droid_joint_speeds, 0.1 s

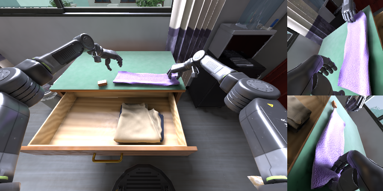R joints 94 24 -90 32 127 -59 -83, 733 -218 174, 25 -1 -97, 28 96 6, 24, tips 15 27 125, 21 64 125, 4 66 125, -13 66 122, -27 68 109. L joints 103 30 -90 50 112 -52 -47, 736 191 266, 22 2 -98, -54 84 -10, 54, tips 15 -12 124, 21 -82 125, 4 -82 125, -13 -82 121, -27 -84 109. Torso joints 171. Base. Head 0 39. Camera 169 0 633, 65 0 -76, 0 -100 0

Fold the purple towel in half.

[0.01, -0.02, -0.02, 0.00, -0.03, 0.00, 0.00, 0.94, 0.018, 0.122, -0.038, -0.007, -0.072, -0.017, 0.000, -0.039, -0.011, 0.000, 0.000, 0.000, 0.000, 0.000, 0.000, 0.00, 0.00, 0.00, 0.00, 0.00, 0.00, 0.00, 0.44, 0.000, 0.000, 0.000, 0.000, 0.000, 0.000, 0.000, 0.000, 0.000, 0.000, 0.000, 0.000, 0.000, 0.000, 0.000, 0.000, 0.000, 0.000, 0.00, 0.00, 0.00]
